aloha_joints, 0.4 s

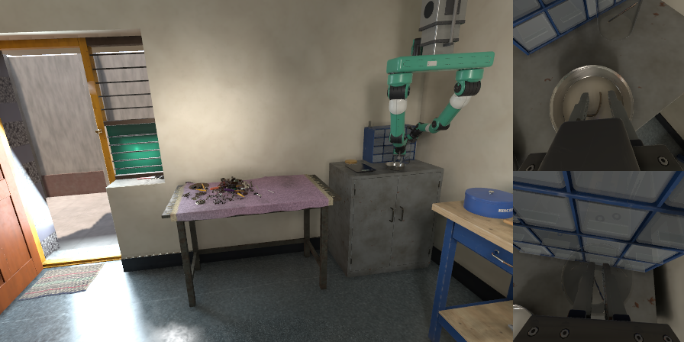R joints 4 34 53 14 -47 159, 589 -203 231, 66 12 -74, 18 -98 0, 12. L joints -36 16 65 -11 -44 17, 410 -63 146, 56 -25 -79, -41 -91 0, 32. Torso joints 508. Base. Camera -1585 1047 714, 96 0 -28, -1 -100 -5
[-0.637, 0.273, 1.138, -0.191, -0.774, 0.305, 0.40, 0.076, 0.594, 0.918, 0.239, -0.813, 2.782, 0.15, 0.508, 0.000, 0.000, 0.000]

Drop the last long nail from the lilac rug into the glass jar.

[-0.513, 0.077, 1.528, -0.157, -0.865, 0.238, 0.40, 0.132, 0.285, 1.530, 0.338, -0.885, 2.748, 0.83, 0.508, 0.000, 0.000, 0.000]
